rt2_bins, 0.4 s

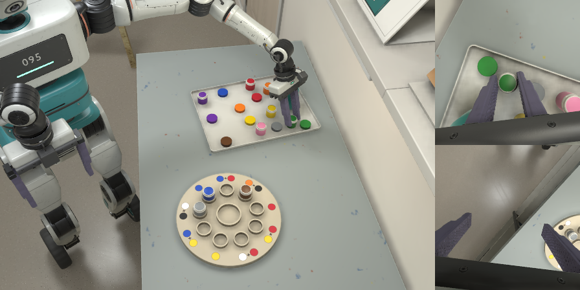R 466 -100 313, 0 0 -100, 0 100 0, 128. L 488 670 37, 34 3 -94, 9 -100 0, 35. Camera 1108 -157 1123, -49 39 -78, 62 79 1

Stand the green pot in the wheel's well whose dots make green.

0 128 128 128 128 128 128 0 129 125 150 128 128 128 198
